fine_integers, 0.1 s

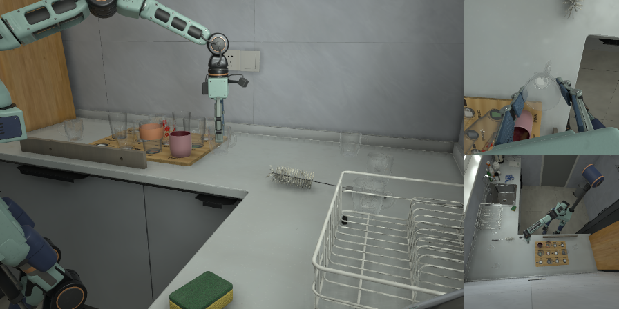R 630 -264 127, 1 -1 -100, -67 -75 0, 73. Base. Camera -111 -1201 447, 61 72 -31, 76 -65 -1
62967,-26403,12715,29308,-11181,138,7274,0,0,0

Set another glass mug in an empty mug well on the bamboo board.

61902,-23794,16715,29382,-11047,1,5630,-2,7,1
